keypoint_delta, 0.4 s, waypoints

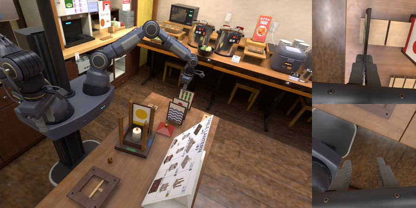R -336 460 428, 0 100 0, 0 0 -100, 42. L 270 622 993, -1 100 -2, -45 -3 -89, 3. Base. Camera 772, 7 61 79, 99 -11 0

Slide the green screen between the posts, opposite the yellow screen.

R500500500 L501499499497500497501500505 B500500500
